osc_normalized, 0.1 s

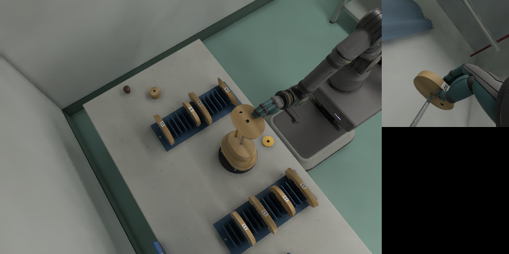R 558 -2 395, 99 -3 -11, 11 -1 99, 13, tips 13 27 104, 17 52 105, 4 52 105. Base. Camera 896 233 1302, -15 -33 -93, -84 54 -6

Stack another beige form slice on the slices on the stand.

[-0.005, -0.001, -0.009, 0.006, -0.021, 0.001, 1.00, 0.000, 0.000, 0.000, 0.000, 0.000, 0.000, 0.000, 0.000, 0.000, 0.000, 0.000, 0.000]
